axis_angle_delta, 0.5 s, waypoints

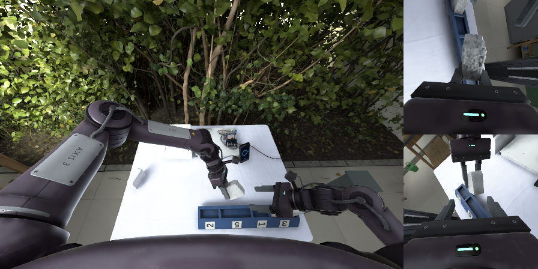R 287 -207 220, 21 73 -65, 82 -49 -29, 77. L 326 -114 152, -52 -40 -76, -85 27 44, 32. Base. Camera 130 -3 805, 62 0 -78, 0 -100 0

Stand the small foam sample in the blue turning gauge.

right position: 0.4 1.3 0.5; rotation: 0.85 0.11 -0.52 5.4
left position: -0.8 -0.2 1.2; rotation: -0.52 -0.20 -0.83 14.5; gripper: 2.4
base: 0.0 0.0 0.0
